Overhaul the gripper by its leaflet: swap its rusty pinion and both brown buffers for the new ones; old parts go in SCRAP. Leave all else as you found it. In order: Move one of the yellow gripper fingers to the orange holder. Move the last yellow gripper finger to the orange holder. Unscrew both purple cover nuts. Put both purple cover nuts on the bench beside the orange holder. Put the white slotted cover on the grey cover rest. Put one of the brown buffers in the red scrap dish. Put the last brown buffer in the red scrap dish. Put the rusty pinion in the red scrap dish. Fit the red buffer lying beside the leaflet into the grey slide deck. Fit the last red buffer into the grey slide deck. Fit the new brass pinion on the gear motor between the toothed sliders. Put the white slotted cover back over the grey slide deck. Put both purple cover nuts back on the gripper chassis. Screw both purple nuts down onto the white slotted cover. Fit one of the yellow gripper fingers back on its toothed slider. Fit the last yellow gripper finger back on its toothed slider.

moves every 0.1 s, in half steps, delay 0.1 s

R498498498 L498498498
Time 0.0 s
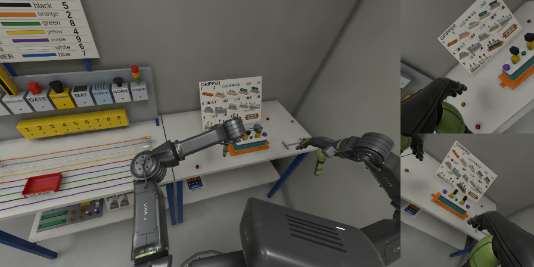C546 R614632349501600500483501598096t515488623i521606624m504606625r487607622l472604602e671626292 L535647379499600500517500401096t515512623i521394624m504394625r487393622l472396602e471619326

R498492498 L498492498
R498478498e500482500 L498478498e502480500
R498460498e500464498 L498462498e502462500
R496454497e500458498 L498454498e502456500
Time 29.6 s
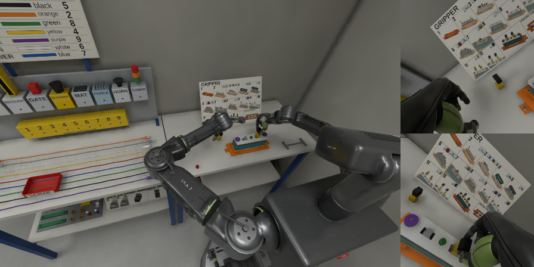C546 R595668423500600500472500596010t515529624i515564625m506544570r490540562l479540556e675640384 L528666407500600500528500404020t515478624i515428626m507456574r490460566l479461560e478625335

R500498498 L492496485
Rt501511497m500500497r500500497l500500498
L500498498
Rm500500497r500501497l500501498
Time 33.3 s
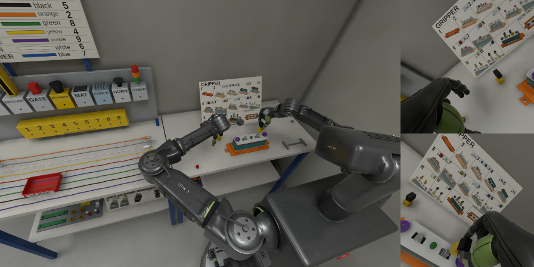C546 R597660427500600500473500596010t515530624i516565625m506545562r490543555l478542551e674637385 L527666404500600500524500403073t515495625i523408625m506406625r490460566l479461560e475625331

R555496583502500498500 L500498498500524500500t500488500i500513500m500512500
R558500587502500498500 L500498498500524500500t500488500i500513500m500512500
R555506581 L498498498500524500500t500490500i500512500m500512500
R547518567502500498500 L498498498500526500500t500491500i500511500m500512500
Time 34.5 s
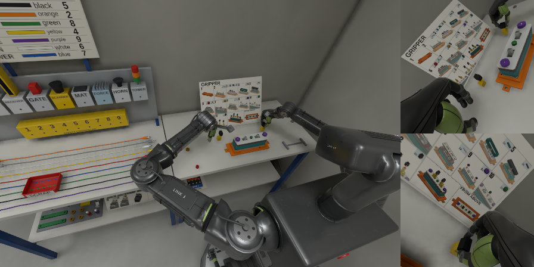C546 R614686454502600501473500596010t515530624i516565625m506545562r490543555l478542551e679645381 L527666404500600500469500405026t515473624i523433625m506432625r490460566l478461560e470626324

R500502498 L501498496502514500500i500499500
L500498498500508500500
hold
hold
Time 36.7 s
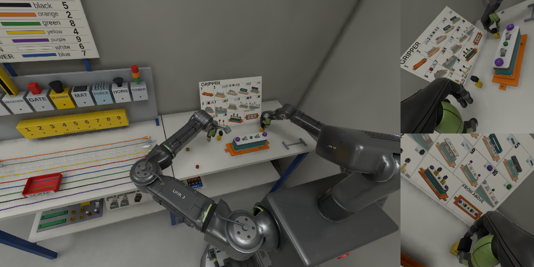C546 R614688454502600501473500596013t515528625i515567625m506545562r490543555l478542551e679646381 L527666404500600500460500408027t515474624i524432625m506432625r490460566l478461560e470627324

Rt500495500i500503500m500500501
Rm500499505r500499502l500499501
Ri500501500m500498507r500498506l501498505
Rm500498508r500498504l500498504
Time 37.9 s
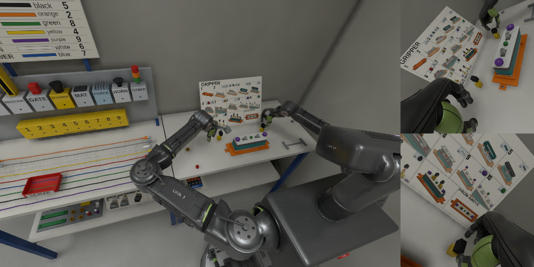C546 R614681454502600501473500596020t515522624i515571625m507543574r490540566l478539559e679644381 L527666404500600500460500408027t515474624i524432625m506432625r490460566l478461560e470627324

R500464498
R500482498
R500490498
hold
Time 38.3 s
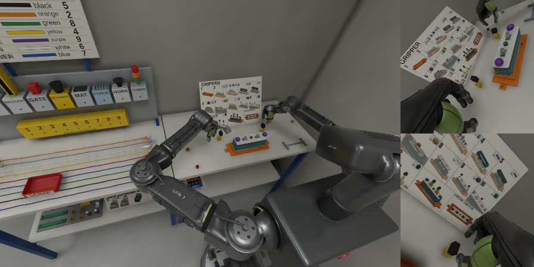C546 R615675454502600501473500596020t515522624i515571625m507543574r490540566l478539559e679641382 L527666404500600500460500408027t515474624i524432625m506432625r490460566l478461560e470627324

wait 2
Rt500499500i500502501m500500501
Rt500492502i501510502m499501512
Rt500480502i502520502m498512533
Rt500471499i505528499m497541547
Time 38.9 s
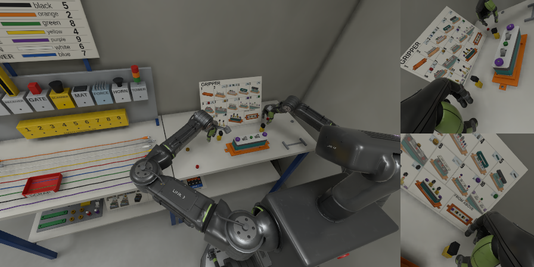C546 R614675454502600501473500596028t515518626i516578627m506543581r490540566l478539559e679641382 L527666404500600500460500408027t515474624i524432625m506432625r490460566l478461560e470627324

Rt500474497i506524497m500560538
Ri506514497m502549518
Rm503528502
hold
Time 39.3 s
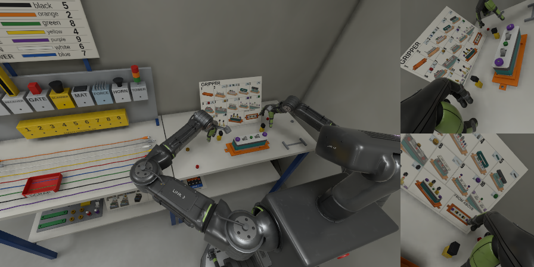C546 R614675454502600501473500596096t515489623i523605625m506601626r490540566l478539559e679641382 L527666404500600500460500408027t515474624i524432625m506432625r490460566l478461560e470627324

Rm500504499
R501494496500502500500 L506498499500504500500
R499486494 L516500502500512500500
R495478481500506500500t500516501i500488501m500488500 L535502507500526500500
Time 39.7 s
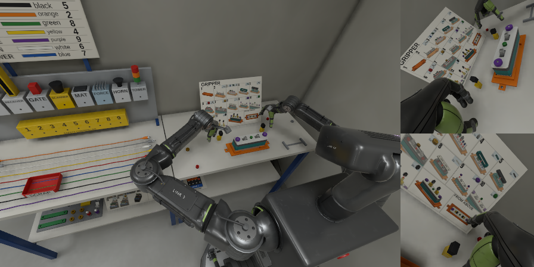C546 R614675454502600501474500596096t515488623i523605624m506606625r490540566l478539559e679641382 L528666404500600500458500409027t515474624i524432625m506432625r490460566l478461560e470627324

R490474460500514500500 L558506515500544500500
R483478435500522502500t500514501i500488500m500488500 L576508519500558500500
R478488416500530502500t500511500i500490500m500488500 L584508520500564500500
R477498410500532502500t500513500i500489500m500488500e496502501 L586506521500564500500
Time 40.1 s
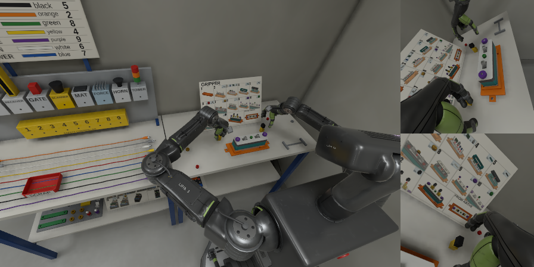C546 R612670443501600501486499599074t515504625i523592625m506594625r490540566l478539559e680640382 L541667408499600500429499430027t515474624i524432625m506432625r490460566l478461560e476629332

R476502414500530502500t500513500i500488500m500488500 L586508523500566498500
R482502433498522500500t500511500i500489500m500488500 L582510522500564498500
R490504458498514500500t500509500i500488500m500488500 L574510519502558500500
R495502481t500508500i500489500m500488500 L559508513502544500500
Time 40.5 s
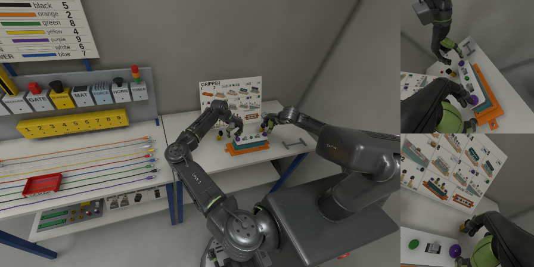C546 R608671427500600501505499600044t515519625i523577626m506578625r490540566l478539559e679641382 L559670414500600499404500471027t515474624i524432625m506432625r490460566l478461560e493633347

R497500492t501502499i500498499m500498499r500500499 L536506505502528500500
Rt500502500i500496500m500496500r501500500 L514504500500514498500
Rt500502500m500498500r500500499 L502500498
Rt500507499i500494500m500495500r500500498l501500499 L498498498502500500500
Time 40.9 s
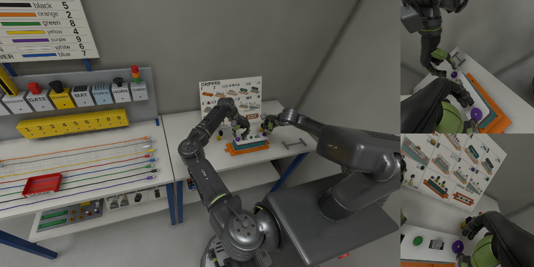C546 R608672426500600500507500600032t515524624i523570625m506570625r490540566l478539559e678642382 L566671415500600499401500489027t515474624i524432625m506432625r490460566l478461560e504634353

Rt500502500i500499500m500499500r499500500l501500500
Rr500500501
R500502498l500500501 L498502498
R500508500 L498508500
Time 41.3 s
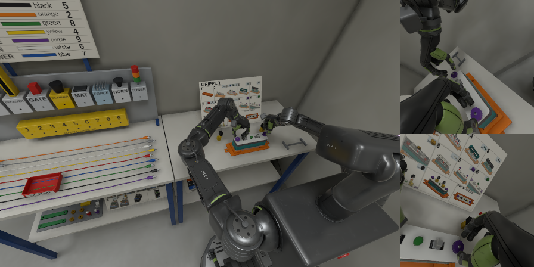C546 R607672426500600500506500600026t515527624i523568626m506568625r490540566l479539559e678642382 L566671416500600500401500489027t515474624i524432625m506432625r490460566l478461560e504634353

R500516500498500502500t500499500 L498516500
R500524500 L500522498e502506500
R500526500 L501526496
R498520498 L498522498
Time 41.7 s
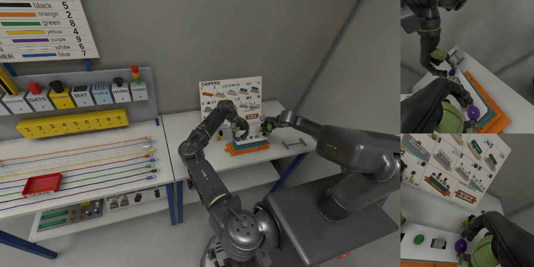C546 R608676427499600499507501600027t515526624i523568626m506568625r490540566l479539560e679644381 L566676416500600500401500489027t515474624i524432625m506432625r490460566l478461560e504635353

R499516496 L498516498
R498510498 L498510498
R498504498
hold
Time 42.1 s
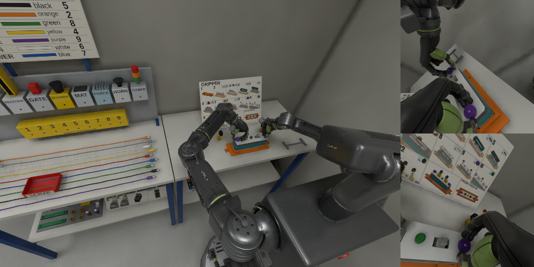C546 R608679427499600499507501600027t515525624i523567625m506568625r490540566l479539560e679645381 L566679416500600501401500489027t515474624i523433625m506432625r490460566l478461560e504637353

hold
R499500496t500501500m500499500 L498500498500500502500t500497500i500501500m500501500
R499498496498500498500t500505500i501496500m500495500 L498498498t501491498i500504499m500504499r500500498l500500498
Ri500495500 Lt502481495i499509498m500509497r500500497l501500497
R498498498t501500500m500495500 L499498496502498502500t503472490i498513496m499512495r500500497
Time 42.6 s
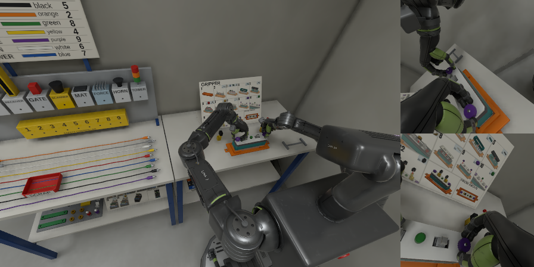C546 R608679426499600499507501600024t515527625i524566626m506566625r490540566l479539560e679645381 L566679416499600500401499489023t515472624i523434625m506434624r490460565l478461559e504637353

R498498498500498500500t500499500i500495500m500495500 L501496496t503473490i498513496m499510496r500500497l501499497
Rt501507498i500497499m500498499 Lt503472489i498514496m500511496r500500497
Rt502520494i499493497m500493496r500500497l500500498 Ll500500498
R499498496500496500500t503531489i498488495m499489494 L502496498500496498500m500511496r500500497l500500498
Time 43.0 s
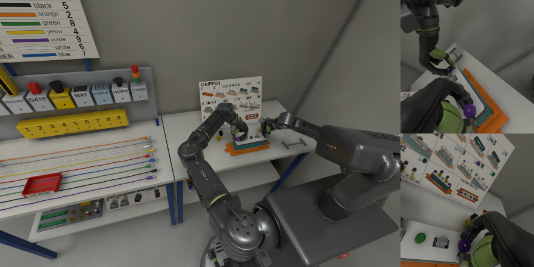C546 R608679427500600499506501600021t515527624i524563625m506563625r490540566l479539560e679645381 L566679416498600501401498488018t515470624i523435625m506437624r490460561l479460555e503637353

R500498498500478500500t504532488i497486495m499486494r500500497l501500497 L502496498500476498500l500500498
R500496498500458500500r500500497l501501497 L500496498500456500500
R500496498500448502500r500500497 L500496498502448500500t504472489r500499498l500499498
R500498500500444502500t501529488i498485495r500500497l500500498 L500496498502446500500e470484485
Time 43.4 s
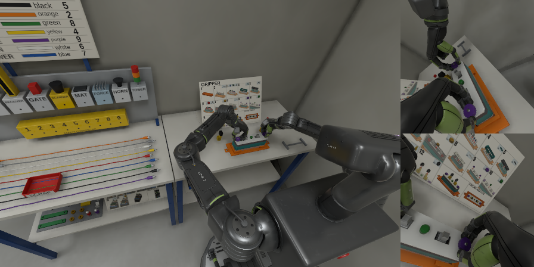C546 R608679426500600499485501599018t517530624i523564625m505562625r490540562l479540556e682645379 L566679416499600500406499467018t514470624i523436625m506437624r490460559l479460553e500637351

R498498500500444502500r500500497l500500498 L500496500502444498500
R498498498500444502500 L500496500502444498500r499499499l500499499
R498498498500444502500t500529488r500501497l500501498e520488489 L500496500502444498500
R498498498500442500500 L502496500500442500500
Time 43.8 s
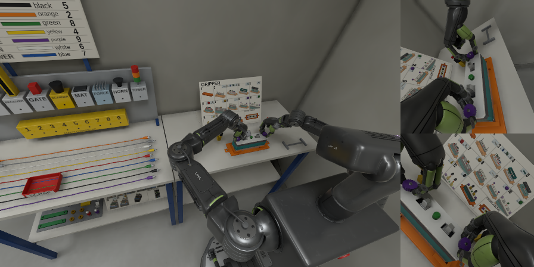C546 R608679426499600499445501584018t516530624i523563625m505562625r490540559l479540554e689643375 L566679416499600501427500432018t514470624i523436625m506437624r490459557l478459551e494633348

R498500498500434500500 L502496500500432500500t505472489r500498499
R498500498498422502500r500501499l500501498 L500496500502422500500e518482513
R500500498498416502500 L500496500502418500500
R498500498500416502500 L502496500502416500500
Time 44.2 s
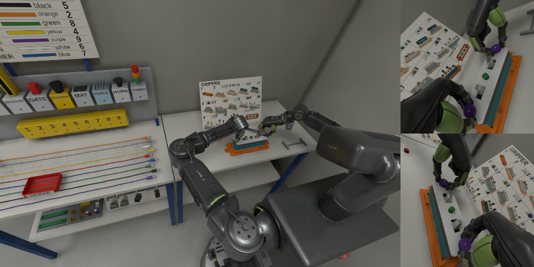C546 R608679426500600498411501545018t515530624i524563625m505562625r490541557l478541552e690641374 L566679415499600500471500404018t515470624i523436625m506437624r490457556l478458551e495630349

R499498496500416502500t500529488r499501499 L502496500502416500500e553494528
R499498496500416502500 L500496500502416500500
R497498495500414502500 L500496500502416500500
R497498495500420500500t501522492i499489496m500490495 L500496500500420500500t504478492i499510497m500508497
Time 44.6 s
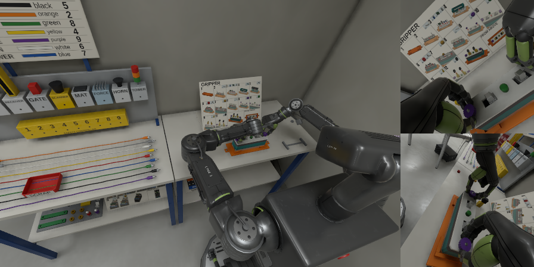C546 R608679427499600498401499484018t514530624i524563625m505562625r490542556l478542551e682643379 L566679415499600501533501406018t514470624i523436625m506437624r490457556l478458551e505629354

R497498495500452500500t501508498i500497499m500496499 L500496500500450500500t501492498i500503499m500503499
Rt501499500i500502500m500501500 Lt500501500i500499500m500499500
Rt501498500i499504500m500504500 Lt501503500i500497500m500498500
Rt500498500i499505500m500504500
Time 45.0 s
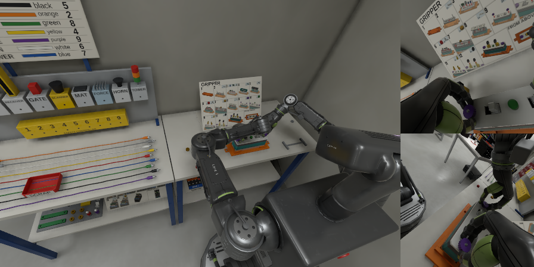C546 R608679427499600498410498456021t514527624i524564625m505563625r490542556l478542551e673643384 L566679416499600501559501419021t513472624i523436625m506436625r490457556l478458551e514630358

Ri500503500
Ri500501500m500502500 Li500501500
Lt501499500
hold
Rt500500499
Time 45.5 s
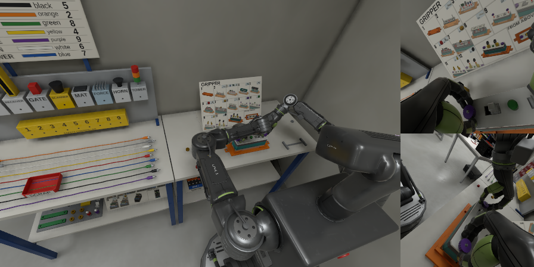C546 R608679426499600498410498457027t514526624i523567625m505567625r490542556l478542551e673643384 L566679416499600501559501419024t514474624i523435625m506435625r490457556l478458551e515630358

L497498495
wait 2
L498498498
hold
R500496498502524498500 L498496498500524500500i499500500e482490495
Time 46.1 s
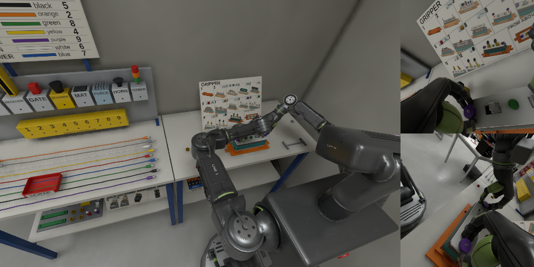C546 R608679426499600498410499457027t514525623i523567625m505567625r490542556l478542551e673643384 L566679416499600501559501419024t515473624i523435625m506435624r490457556l478458551e514630358

R500494500502566498500 L500494500500568500500
R500494500502594498500r500499502l500499501 L498494500500596500500
R498496498502600500500t501500500m501500500r500499504l500498504e566490461 L496496497500602500500t499499500e424500467
R498498498502598500500t501500501l500499503 L496498497500598500500
